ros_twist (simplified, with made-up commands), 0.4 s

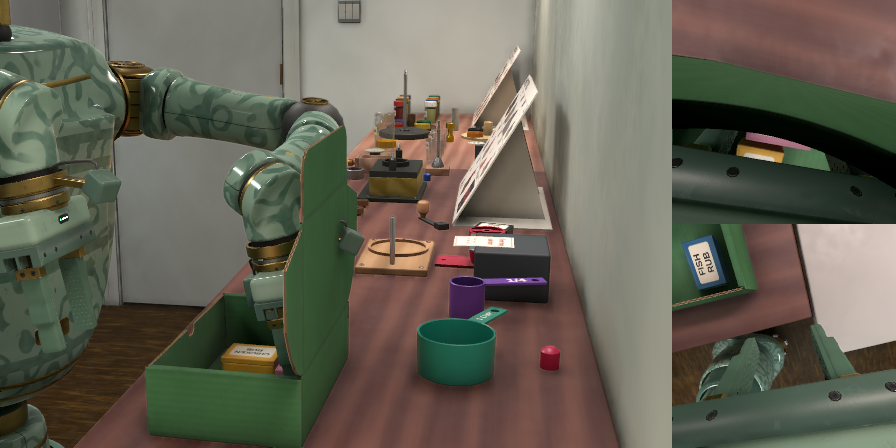R 420 -226 124, 20 5 -98, 30 -95 2, 56. L 532 27 21, 19 6 -98, 31 -95 0, 76. Base. Camera 1069 -853 438, -47 85 -24, 87 49 0

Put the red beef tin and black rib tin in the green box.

right_twist: {linear: {x: 0.014, y: -0.004, z: 0.021}, angular: {x: 0.00, y: 0.00, z: 0.02}}
right_gripper: {position: 0.056}
left_twist: {linear: {x: 0.000, y: -0.001, z: 0.021}, angular: {x: 0.00, y: 0.00, z: 0.00}}
left_gripper: {position: 0.081}
cmd_vel: {linear: {x: 0.000, y: 0.000}, angular: {z: 0.000}}
